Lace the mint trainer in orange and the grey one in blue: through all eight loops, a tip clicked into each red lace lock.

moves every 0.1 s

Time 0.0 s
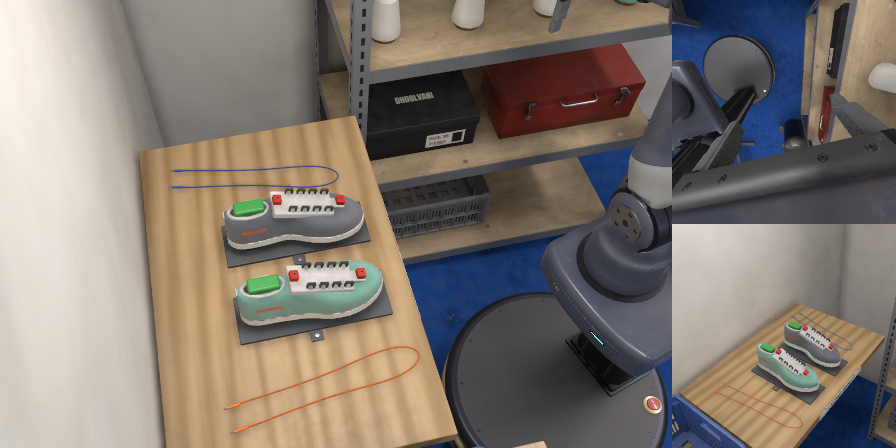C555 R590722520501600500452500587110e625660444

R500500499500500500460
R489501490500498500460
R472504475500494500460
R459506461500491500460
R454508453500490500460
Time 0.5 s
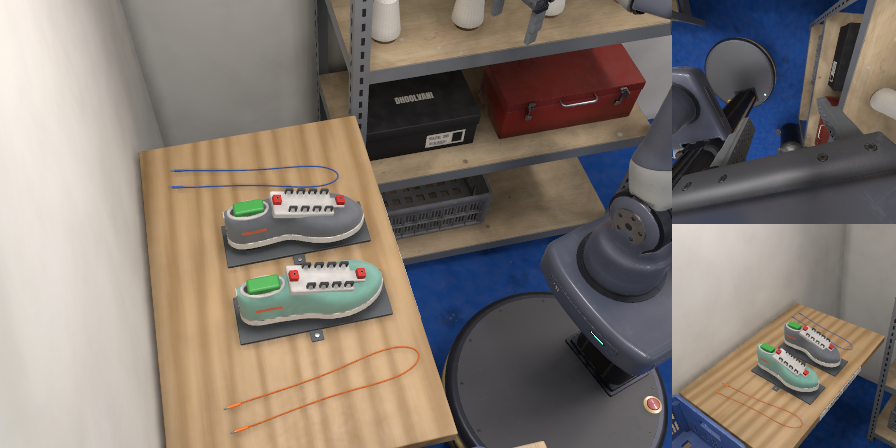C555 R577724508501600500443500582076e625659440

R454508449500489500460
R456509446500489501460
R459509443499489501462
R465509442499489501500
R470509439499489501500
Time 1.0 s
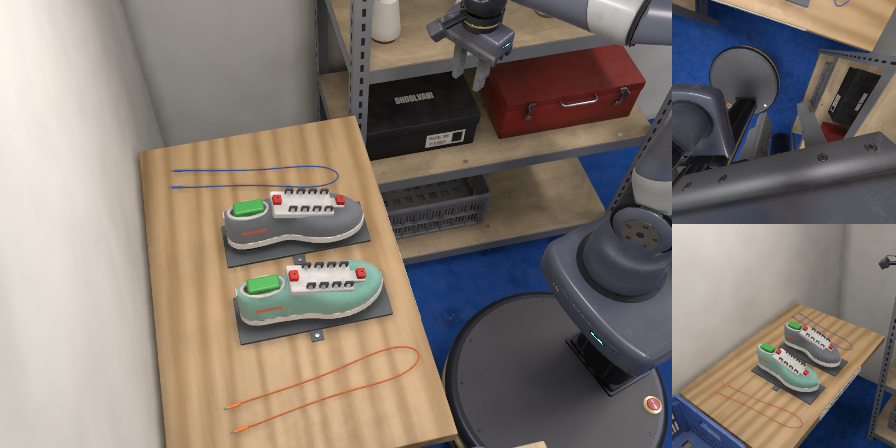C555 R557728482501600500429500571035e625659433

R475509435499489500500
R480509434499489500500
R485510433499489501500
R491510432499489501500
R495510432499489501500
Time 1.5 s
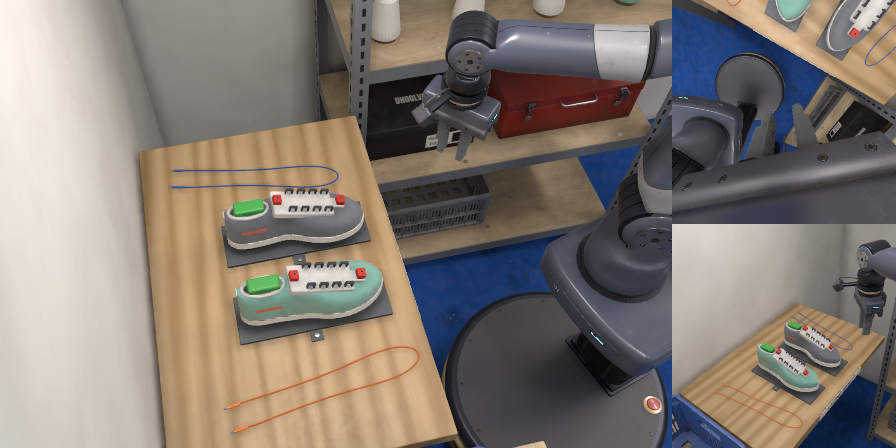C555 R547734446500600501416500554024e628658429

R498509437499490500500
R500508446499492500500
R501505463499495500500
R501502485
hold
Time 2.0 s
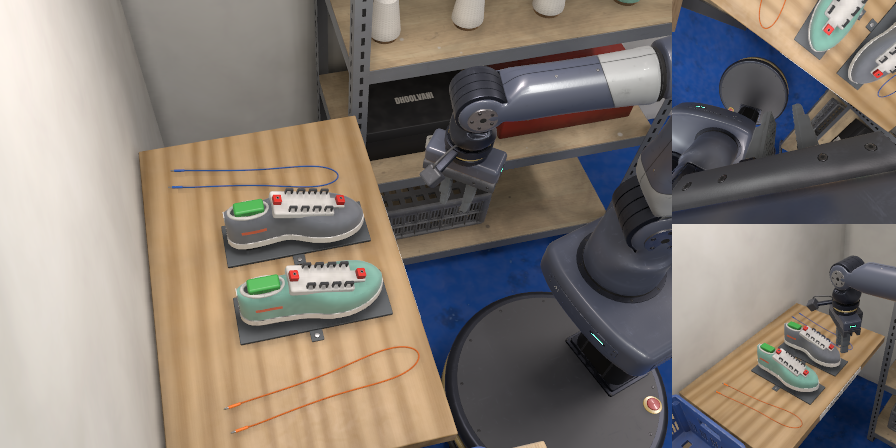C555 R547737423500600500410500544024e629658428

hold
R499499500
hold
R500500500500499500500 B501499500
B505494500
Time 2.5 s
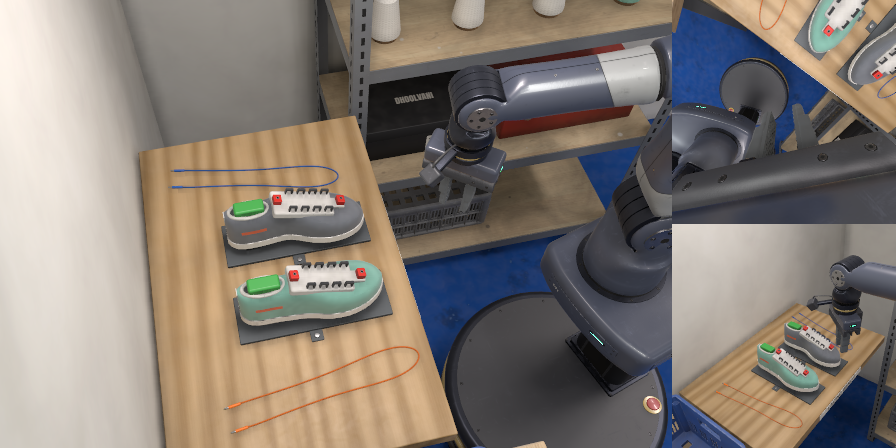C555 R547737423500600500410500544024e628658428

B512485500
B520475500
B526466500
B532458500
B536453500
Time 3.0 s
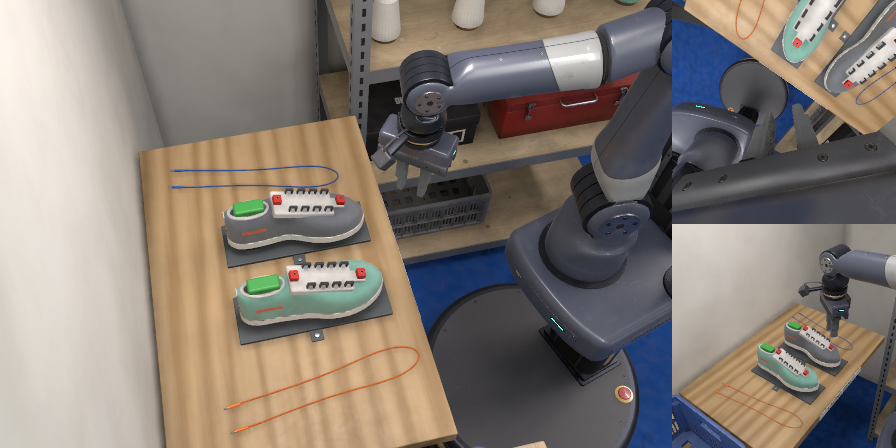C555 R527737432500600500410500543024e611658435

B539450500
B539451500
B537452500
B535455501
B530461501
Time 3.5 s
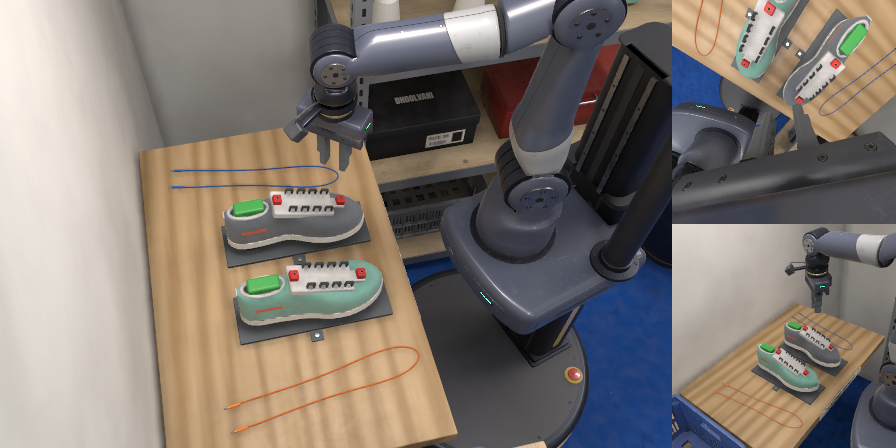C555 R499737444500600500410500543024e581658448

B524470500
B517479500
B509488500
hold
hold
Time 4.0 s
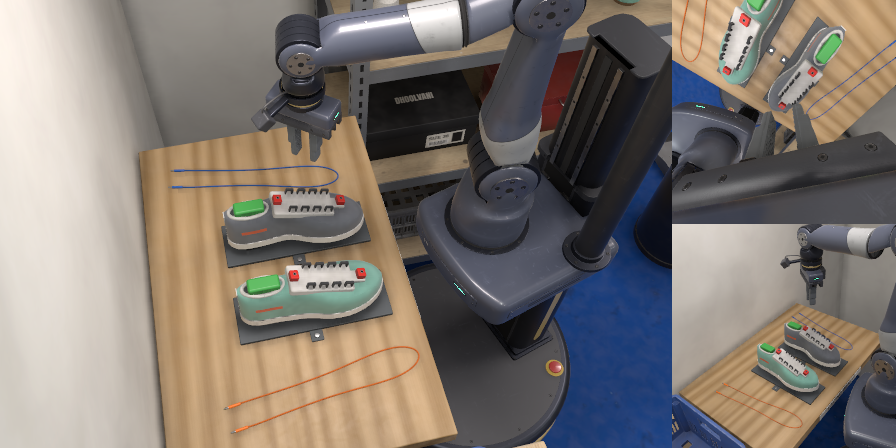C555 R487737449500600500410500543024e569658454

hold
hold
hold
R498494492504497501496
R495491482510494502500
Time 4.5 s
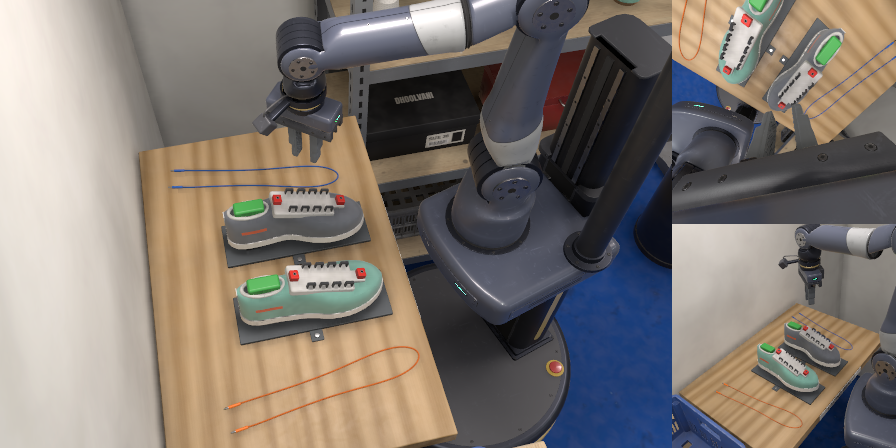C555 R487736447500600502409499542023e569658453

R491505469520489503500
R488522460528484504500
R486532454532481505500
R486533455531480506500
R486535455527476507500
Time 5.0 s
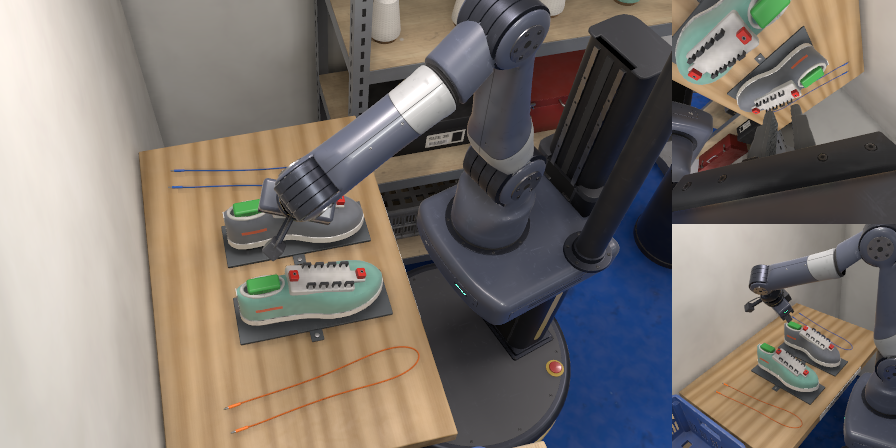C555 R480749424481584551403477502020e554661441

R486535454523471508500
R486536454520467508500
R486537454518465508500
R485538453518464507500
R485537452517463506500
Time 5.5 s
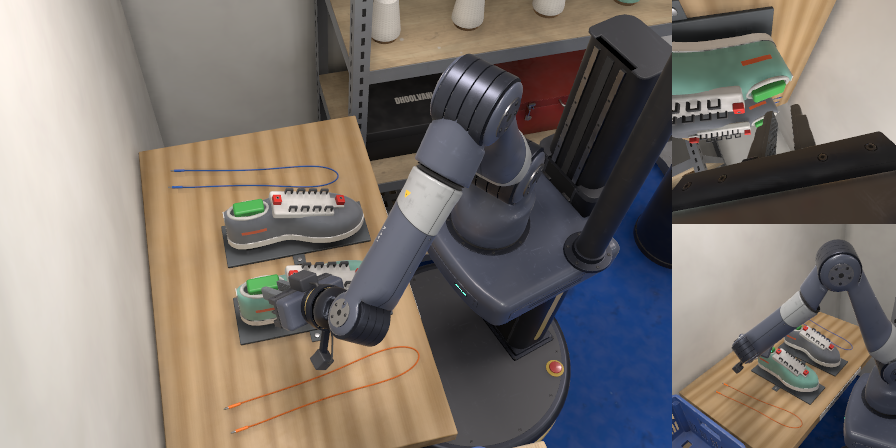C555 R472768398437558551427476437020e544671417

R484537453513462502500
R485538453510461498500
R485540455509460496500
R486542458509460496500
R488544468509462496500
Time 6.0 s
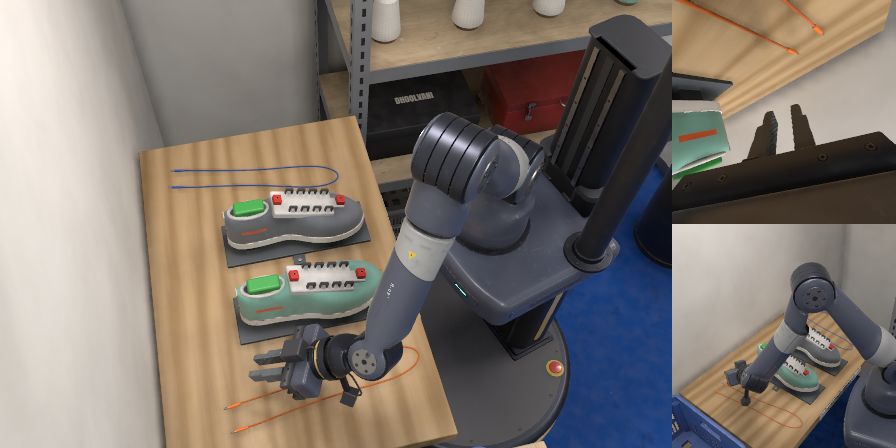C555 R465790373416555507488494401020e538683403

R492543479507468497500
R496536491504479498500
R498525499502491498500
R499512503
R499503502500499500500
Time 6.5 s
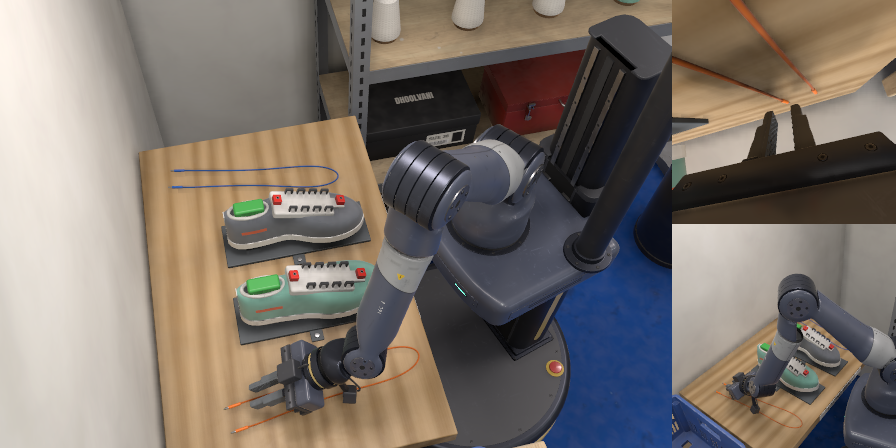C555 R464805368419558489514500401020e529692398

hold
R500499502
R498499502
R489501500500502500500
R481504498500503500500
